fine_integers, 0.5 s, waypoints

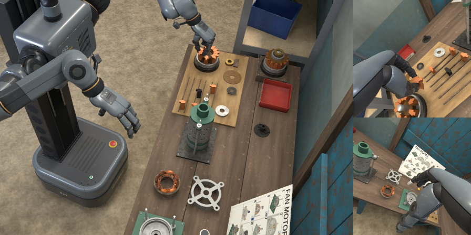R 478 -288 1184, 0 0 -100, 100 0 0, 96, tips 17 -13 122, 29 106 123, 6 107 125, -18 107 121. L 542 300 999, -1 0 -100, -100 0 1, 1, tips 17 -33 123, 24 -56 125, 6 -45 63, -14 -43 56. Base. Camera 877 -877 2143, -20 56 -80, 91 41 5
47833,-28833,118436,-22209,-22211,5,9600,1684,-1270,12193,2906,10598,12349,560,10701,12461,-1797,10680,12108,54159,30020,99872,22170,-22176,-20,143,1665,-3270,12309,2432,-5632,12485,560,-4493,6337,-1356,-4274,5604,0,0,0

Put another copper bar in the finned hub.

47801,-28831,118453,-22208,-22213,9,9600,1682,-1267,12195,2905,10594,12350,560,10697,12462,-1797,10677,12109,57186,34192,97832,22192,-22176,10,50,1890,-4085,12100,2342,-4744,12109,560,-4501,6338,-1345,-4278,5596,0,0,1
